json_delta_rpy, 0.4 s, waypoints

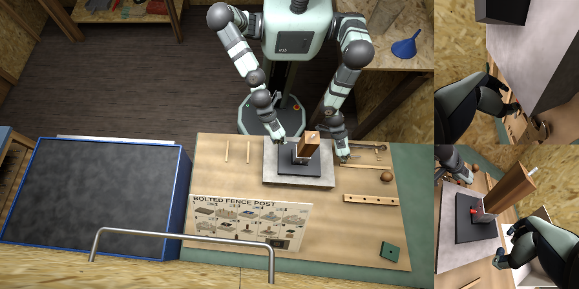R 543 -59 227, 0 -1 -100, 77 64 0, 20, tips 14 17 90, 14 62 92, 5 36 62, -8 34 56. L 524 265 44, -1 54 -84, -100 -1 1, 18, tips 12 -21 104, 11 -67 106, 5 -36 62, -8 -34 55. Base. Camera 957 -166 1136, -37 -12 -92, -10 99 -9

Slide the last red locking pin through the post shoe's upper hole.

{"right": {"position": {"x": -0.2, "y": -0.3, "z": 0.0}, "grip": 0.24, "thumb": {"thumb_x": 0.0, "thumb_y": -0.3, "thumb_z": 0.0}, "index": {"index_x": 0.0, "index_y": 0.1, "index_z": 0.0}, "middle": {"middle_x": 0.0, "middle_y": 0.4, "middle_z": -0.4}, "ring": {"ring_x": 0.0, "ring_y": 0.2, "ring_z": -0.5}}, "left": {"position": {"x": -0.7, "y": -0.9, "z": 14.8}, "rotation": {"roll": 0.0, "pitch": 0.1, "yaw": 0.0}, "grip": 0.16, "thumb": {"thumb_x": -0.6, "thumb_y": 0.4, "thumb_z": 0.0}, "index": {"index_x": 1.8, "index_y": 9.3, "index_z": -0.6}, "middle": {"middle_x": 0.0, "middle_y": -0.1, "middle_z": 0.1}, "ring": {"ring_x": 0.0, "ring_y": 0.0, "ring_z": 0.1}}, "base": {"forward": -0.1, "left": 0.0, "turn_left": 0.0}}
